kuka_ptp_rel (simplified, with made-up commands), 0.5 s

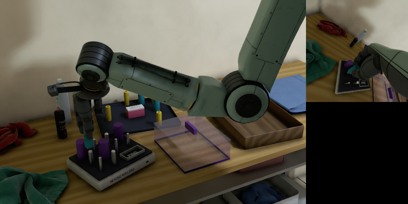R joints -58 12 102 -36 -100 64, 441 361 147, 0 0 -100, 95 -30 0, 12, tips 20 39 149, 31 70 150, 8 71 150, -13 52 67. Torso joints 646. Base. Camera -453 753 691, 75 -50 -44, -57 -82 -3

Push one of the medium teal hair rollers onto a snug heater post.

PTP_REL {A1 0.20, A2 -1.13, A3 -3.63, A4 0.45, A5 3.96, A6 2.66}
GRIP(0.0)
